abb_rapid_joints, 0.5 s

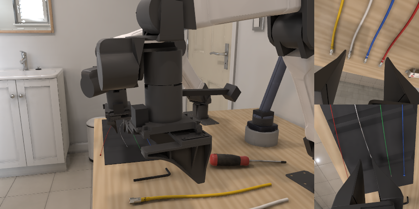R joints 30 44 60 81 91 -51, 428 -129 51, -8 -6 -99, -98 16 7, 20. L joints 1 26 72 83 90 0, 397 296 122, -3 0 -100, 2 100 0, 75. Camera 590 681 337, -32 -91 -25, -94 33 -1
T_ROB_R: MoveAbsJ [30.0,44.2,60.3,81.4,90.6,-51.0], vmax, fine, tool0;
T_ROB_R: g_MoveTo 20.0;
T_ROB_L: MoveAbsJ [0.8,26.2,72.2,83.1,90.1,-0.3], vmax, fine, tool0;
T_ROB_L: g_MoveTo 75.0;

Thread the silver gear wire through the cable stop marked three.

T_ROB_R: MoveAbsJ [30.7,43.6,66.4,76.1,89.6,-54.9], vmax, fine, tool0;
T_ROB_R: g_MoveTo 19.9;
